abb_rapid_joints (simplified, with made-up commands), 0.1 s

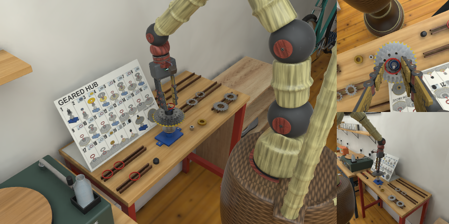R joints 16 12 21 104 0 54 18, 480 -132 181, -18 5 -98, 56 82 -6, 39. Torso joints 213. Base. Camera 55 821 919, 33 -73 -60, -91 -41 -1
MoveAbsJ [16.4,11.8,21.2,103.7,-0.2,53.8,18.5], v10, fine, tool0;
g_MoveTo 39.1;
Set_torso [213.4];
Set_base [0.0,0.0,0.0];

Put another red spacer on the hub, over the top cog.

MoveAbsJ [16.3,11.9,21.7,104.0,-0.2,52.6,18.5], v80, fine, tool0;
g_MoveTo 28.7;
Set_base [0.1,0.0,0.0];
